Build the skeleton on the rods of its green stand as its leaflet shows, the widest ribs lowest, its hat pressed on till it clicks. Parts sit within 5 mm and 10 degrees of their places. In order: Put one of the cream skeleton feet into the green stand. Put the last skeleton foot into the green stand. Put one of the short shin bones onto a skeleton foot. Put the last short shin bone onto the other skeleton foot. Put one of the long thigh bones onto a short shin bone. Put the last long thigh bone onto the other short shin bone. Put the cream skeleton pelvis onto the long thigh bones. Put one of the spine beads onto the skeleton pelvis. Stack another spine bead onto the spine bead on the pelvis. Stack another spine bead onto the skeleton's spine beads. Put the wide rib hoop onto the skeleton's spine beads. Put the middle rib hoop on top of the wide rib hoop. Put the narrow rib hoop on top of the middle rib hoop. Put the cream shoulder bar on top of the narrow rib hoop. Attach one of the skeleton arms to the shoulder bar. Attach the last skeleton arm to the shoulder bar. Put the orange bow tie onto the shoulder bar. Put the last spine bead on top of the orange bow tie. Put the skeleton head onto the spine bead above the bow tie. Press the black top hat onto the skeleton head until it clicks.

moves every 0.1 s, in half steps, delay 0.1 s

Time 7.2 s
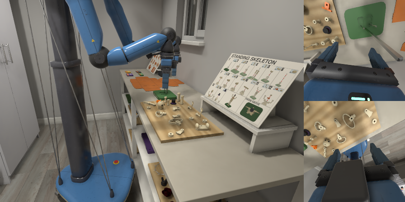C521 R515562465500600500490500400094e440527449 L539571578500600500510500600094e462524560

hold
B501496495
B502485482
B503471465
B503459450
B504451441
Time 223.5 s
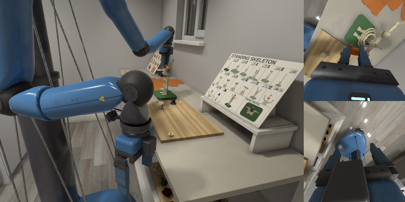C521 R489588338499600500451500413094e412541354 L521554578493599514578496563027e481520507

L531470531505544508500
L525474532505538506500
L519480532502530504500
L511486533502522504500
L503494528502512502500
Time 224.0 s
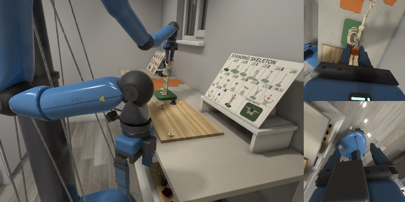C521 R489588338499600500451500413094e412541354 L529547587494598520595500531027e486512512

L498498522502506500500
L497500512
L499500506
hold
hold
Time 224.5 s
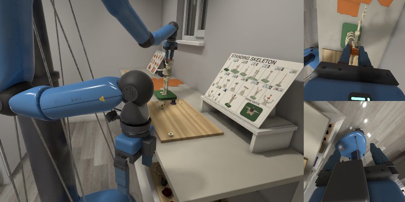C521 R489588338499600500451500413094e412541354 L528547591495598521597500526027e487509515

hold
L497498506498500502500
L495498513
L495502515
L497508508500502500500
L498510504
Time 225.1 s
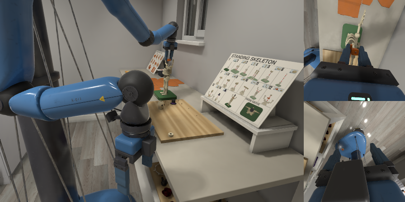C521 R489588338499600500451500413094e412541354 L528547593493598520596501526027e487507517

L500512502
L500510500
L500504500
hold
hold
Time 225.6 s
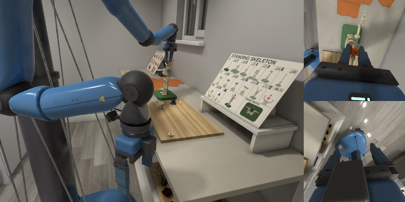C521 R489588338499600500451500413094e412541354 L528550594494598520597501525027e487507517

L498506500
L498514500
L500526500
L500532500
L500528500
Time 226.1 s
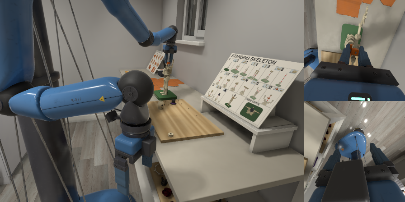C521 R489588338499600500451500413094e412541354 L528554594494598520597501525027e487507517

L500522500
L500512500
L500506500500500500511
hold
hold
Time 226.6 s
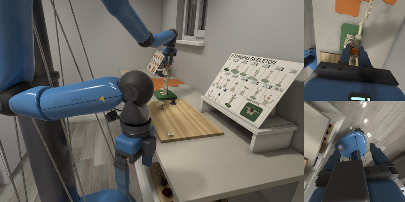C521 R489588338499600500451500413094e412541354 L528559594494598520597501525027e487508516

hold
hold
hold
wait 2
L500490498
L500478496
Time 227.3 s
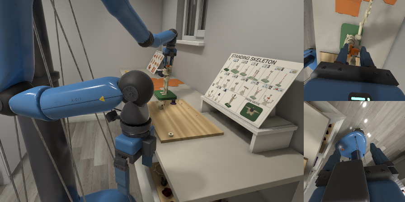C521 R489588338499600500451500413094e412541354 L528558594494598520597501525038e487508516

L501462492
L507448487
L524446476502510500500
L543452464504520500500
L556460454506526499500
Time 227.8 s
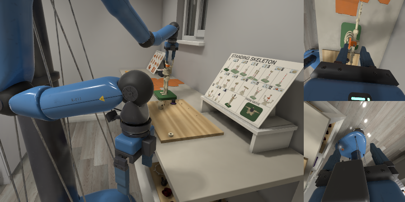C521 R489588338500600500451500413094e412541354 L531547590495598522598500520038e488508515

L561462448506530497504
L561464442506532497500
L558466438508532499500
L554472435508532499500
L551482429506532497500
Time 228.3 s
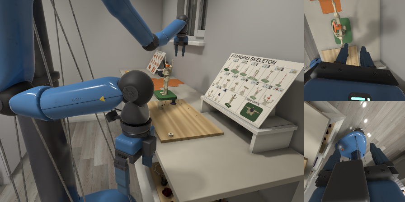C521 R489588338499600500451500413094e412541354 L548536574504596529600499491041e494512506

L547498421506532497500
L542512414506530499500
L536522410506528499500
L529532409504528498500
L519540408504526498500
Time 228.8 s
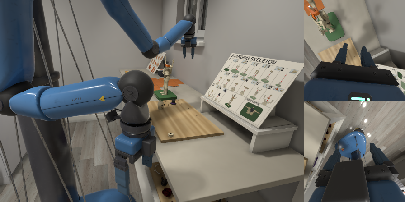C521 R489588338499600500451500413094e412541354 L559539551514594532593499463042e494521493

L511544407504524498500
L505548407504522498500
L499550408502522500500
L491550408502522500500
L483550409502520498500
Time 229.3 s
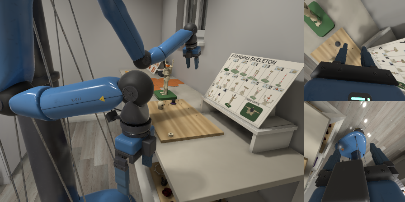C521 R489588338499600500451500413094e412541354 L561551525523592531582499443042e485532477

L477550412502518498500
L470550415502518498500
L464548415502520498500
L460546415500520498500
L456544416500520498500
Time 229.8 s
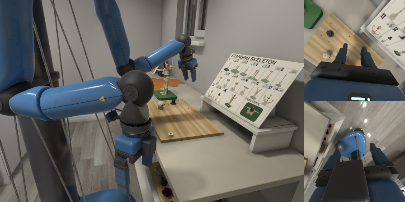C521 R489588338499600500451500413094e412541354 L553565501530591528570499429042e467541463

L452542416502520498500
L448538419502522498500
L446534419500524498500
L444532419500526498500
L444532421502526498500
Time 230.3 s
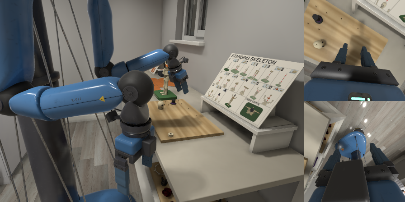C521 R489588338499600500451500413094e412541354 L539576478537590522553499415042e443543456

L444530423502528496500
L448530423502530496500
L455530424502532496500
L459532426501532494500
L467536429499532494500
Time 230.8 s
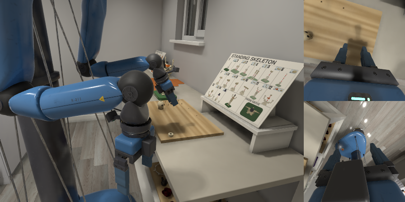C521 R489588338499600500451500413094e412541354 L525584456546588513528500404042e421540460

L473540430499534494500
L476540436499532494500
L477540444500528496500
L481538454500524496500
L486534463500520496500
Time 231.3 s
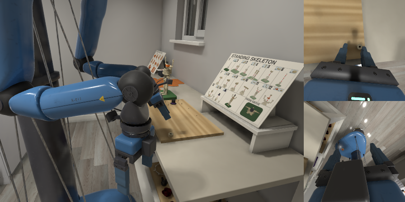C521 R489588338499600500451500413094e412541354 L517595439552585500499500400042e413536470

L494528476500514498500
L501520486
L503512494498504500500
L502506498
L500504500500500500500
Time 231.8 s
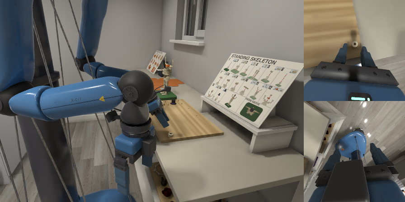C521 R489588338499600500451500413094e412541354 L516601435553585495490500400042e414536472

hold
hold
hold
L504504500
L510512497
L518524494
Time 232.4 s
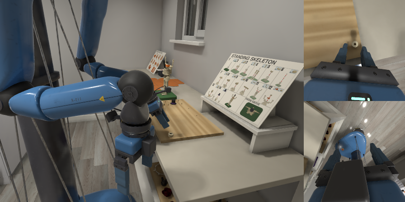C521 R489588338500600500451500413094e412541354 L517602434553585495490500400042e415537472

L524534494
L524538494
L522534496
L516526498
L512518499
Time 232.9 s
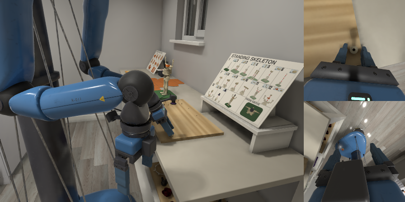C521 R489588338499600500451500413094e412541354 L523611433553585495490500400042e421539468

L506510499
L504504500
L500502500
hold
L500500500500500502460
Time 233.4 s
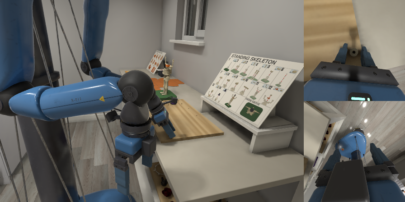C521 R489588338499600500451500413094e412541354 L524613433553585495490500400042e423540467

L500500500500500502460
L500500500500500500460
hold
L500498500500500500460
hold
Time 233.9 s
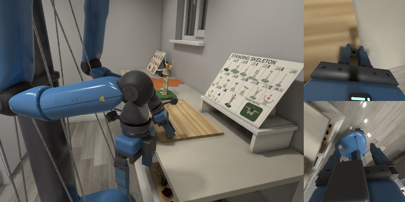C521 R489588338499600500451500413094e412541354 L524613433553585495490500400025e423540467

L500500500
hold
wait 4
L500490500
L500480502
L507466507500496500500
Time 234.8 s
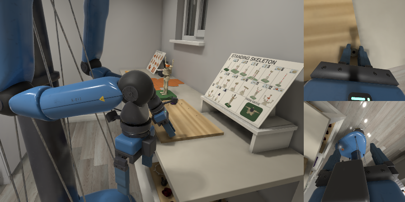C521 R489588338499600500451500413094e412541354 L524612433553585495490500400024e423540467

L516454517500492500500
L527452534502488500500
L537452551502484500500
L540452562502480500500
L539452571502478500500
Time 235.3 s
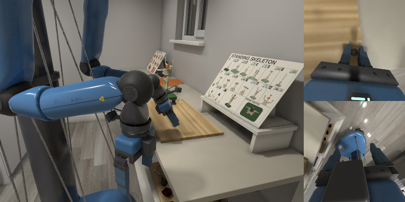C521 R489588338500600500451500413094e412541354 L530601440553585500499500400024e423540464

L538448581502476500500
L535446587502474500500
L533446589502474500500
L531448589502476500500
L531450589502476500500
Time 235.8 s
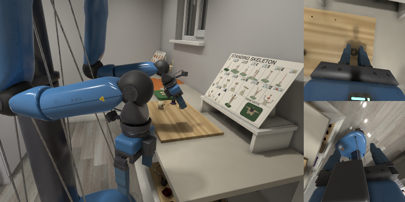C521 R489588338500600500451500413094e412541354 L540587462552585512521501402024e430542457

L529450592500474500500
L527448592500474500500
L523448592502476500500
L519448595502476500500
L517446595500476498500
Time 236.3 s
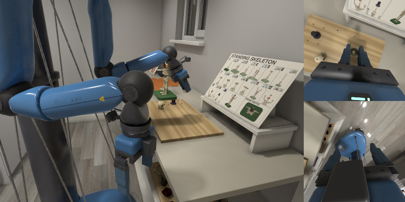C521 R489588338500600500451500413094e412541354 L547573487548585523543501410024e444543456

L513446593500478498500
L507446594500478500500
L503444592500478500500
L501442592500478500500
L495442593500478500500
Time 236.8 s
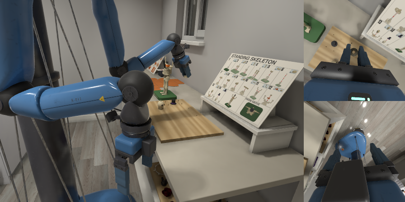C521 R489588338500600500451500413094e412541354 L550558513543585532561499421024e460542463

L489444592500476500500
L483446590500476498500
L479446590500478498500
L473448591500476500500
L469452591500474500500
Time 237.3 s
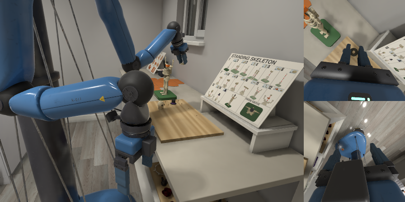C521 R489588338499600500451500413094e412541354 L547542538536584540576498436024e472537476

L465462592498474500500
L461470592500472500500
L458486588500470500500
L460504584500468500500
L467524574502470502500
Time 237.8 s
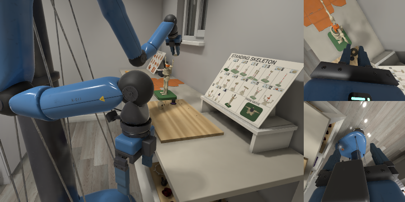C521 R489588338500600500451500413094e412541354 L537533564524585546591497458024e478531490

L474536563502474504500
L479538554502480504500
L483536550502484502500
L486530546502486500500
L490522541502490500500
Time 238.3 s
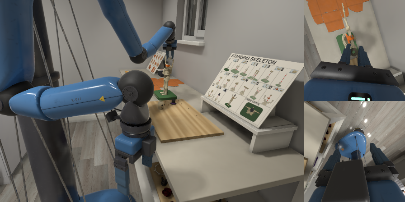C521 R489588338499600500451500413094e412541354 L530542581511585551598499479024e478528496

L497514532
L500508522500498502500
L499502512
L501500506
L500500502
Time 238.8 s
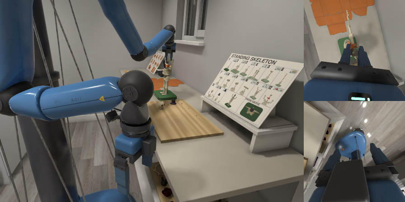C521 R489588338499600500451500413094e412541354 L529546590508585552599500485024e479526500

hold
hold
L501500510
L504500518
L504500522
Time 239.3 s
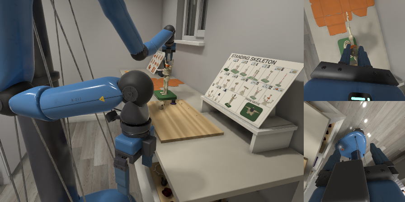C521 R489588338500600500451500413094e412541354 L529546591508585552599500485024e479525501

L504504522498500498500
L503508512
L500510504
L500510500
L500508498
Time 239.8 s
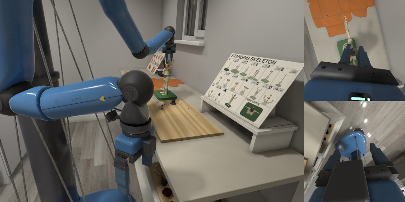C521 R489588338499600500451500413094e412541354 L530548595508585551599500485024e480523503

hold
hold
hold
L500506502
L500514500
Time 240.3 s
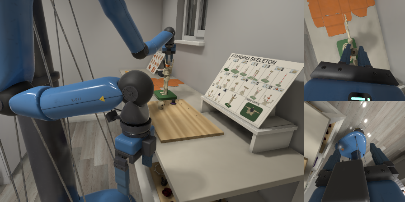C521 R489588338499600500451500413094e412541354 L530549595508585552599500485024e480523503

L500518500
L500520500
L500514500
L500508500500500500511
L500504500
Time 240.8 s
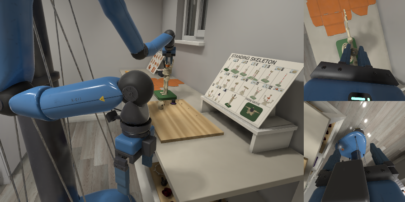C521 R489588338499600500451500413094e412541354 L530554595508585551599500485024e479524502

hold
hold
hold
hold
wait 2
L498492496
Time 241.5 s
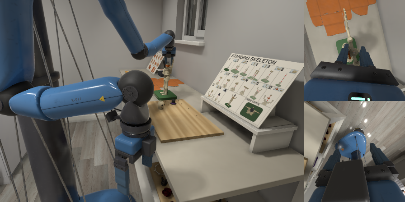C521 R489588338499600500451500413094e412541354 L530554595508585551599500485035e479524502

L497484490
L496470480
L493460471
L476476460498494500500
L457504450494486499524
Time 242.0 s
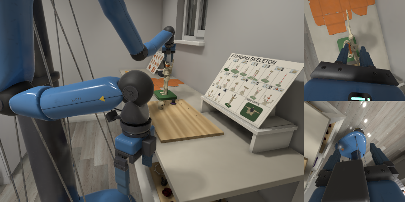C521 R489588338499600500451500413094e412541354 L528547590508585552599499485035e479525500

L442530441492482499500
L436546438492478499500
L447556431490478499500
L464560423490478501500
L486562419492480503500
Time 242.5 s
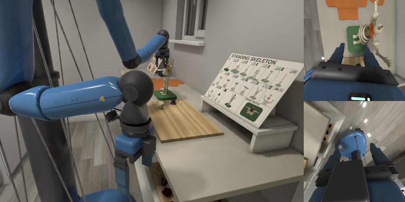C521 R489588338500600500451500413094e412541354 L514558572501589546600498503059e470535488

L502566417492484505500
L514564420495486507500
L521562422497488506500
L522560419499490506500
L520560418501490508500
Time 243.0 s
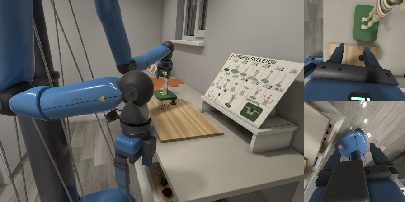C521 R489588338499600500451500413094e412541354 L516575550490591541598503518059e465540475

L516554416503488506500
L512548412505486506500
L507542409506482503500
L501534409508478501500
L496526416512476501500
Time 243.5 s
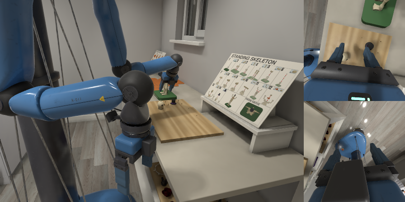C521 R489588338499600500451500413094e412541354 L519589526479588543595507532059e461542465

L493520424512476499500
L490520443510480497500
L488520461510484497500
L488520479506490499500
L489518495504494500500
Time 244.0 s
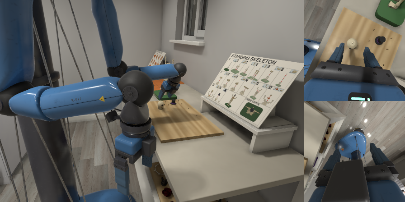C521 R489588338499600500451500413094e412541354 L517595509472583548587501549059e457543460

L494512501
L498506502
hold
L500502500
hold
